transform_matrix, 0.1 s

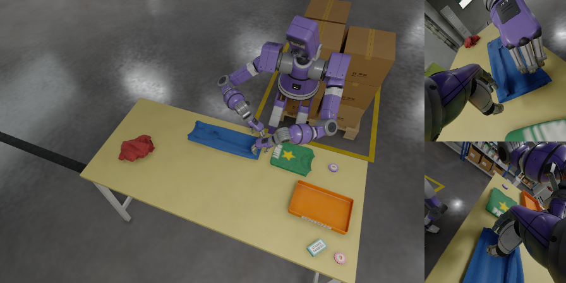R 391 -151 73, 0 0 -100, 14 99 0, 39, tips 15 20 124, 21 74 125, 4 74 125, -12 74 122. L 511 -91 77, 0 1 -100, -14 99 1, 39, tips 14 -20 124, 21 -74 126, 4 -74 126, -12 -74 122. Base. Camera 1453 47 1432, -54 -26 -80, -37 93 -5
right matrix: -0.990 0.139 0.001 0.391 0.139 0.990 -0.002 -0.151 -0.002 -0.002 -1.000 0.073; gripper: 0.039; thumb: 0.015 0.020 0.124; index: 0.021 0.074 0.125; middle: 0.004 0.074 0.125; ring: -0.012 0.074 0.122
left matrix: -0.990 -0.141 -0.003 0.511 -0.141 0.990 0.005 -0.091 0.002 0.006 -1.000 0.077; gripper: 0.039; thumb: 0.014 -0.020 0.124; index: 0.021 -0.074 0.126; middle: 0.004 -0.074 0.126; ring: -0.012 -0.074 0.122
base: 0.000 0.000 0.000

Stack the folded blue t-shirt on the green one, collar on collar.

right matrix: -1.000 0.026 0.002 0.391 0.026 1.000 -0.002 -0.134 -0.002 -0.002 -1.000 0.057; index: 0.021 0.073 0.125
left matrix: -0.999 -0.036 0.001 0.511 -0.036 0.999 -0.002 -0.120 -0.001 -0.003 -1.000 0.058; thumb: 0.015 -0.020 0.125; middle: 0.004 -0.073 0.125
